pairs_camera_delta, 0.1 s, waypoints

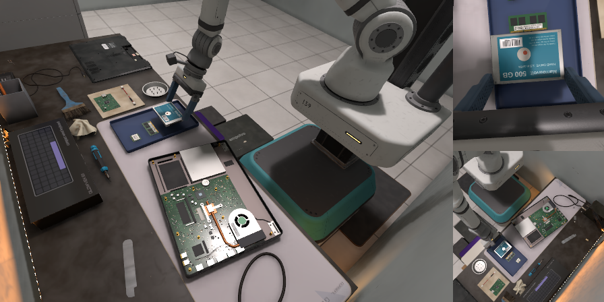R -162 -144 811, -47 77 43, -59 -64 50, 99. Camera 577, 11 -67 -73

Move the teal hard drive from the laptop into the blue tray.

position x=-5 y=+0 z=+21 rotation rx=+0.3 ry=-0.2 rz=-0.3 grip=-10
